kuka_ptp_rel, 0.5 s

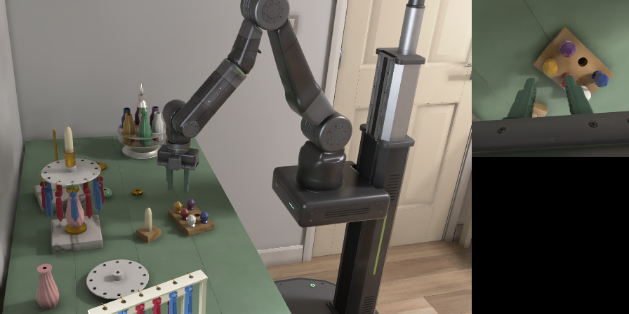R joints -7 40 97 -1 43 -54, 510 -11 107, -1 -1 -100, -88 47 0, 37. Torso joints 449. Base. Camera 785 1353 867, -28 -86 -43, -96 29 6

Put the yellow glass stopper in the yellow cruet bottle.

PTP_REL {A1 -0.17, A2 0.60, A3 0.28, A4 0.28, A5 -1.06, A6 0.00}
